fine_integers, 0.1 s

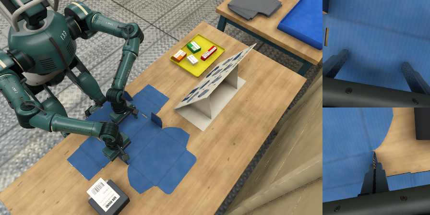R 646 -126 847, 16 1 -99, 1 -100 -1, 2. L 529 18 797, 23 0 -97, 1 -100 0, 108. Base. Camera 997 -320 1873, -32 41 -85, 76 65 3
64622,-12572,84691,-31207,-145,-2475,211,52933,1767,79660,-31192,-160,-3696,10813,0,0,0

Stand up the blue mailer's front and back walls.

64138,-12515,85193,-31342,-297,-2301,0,52773,1817,78061,-31277,6,-3502,10833,-9,8,1
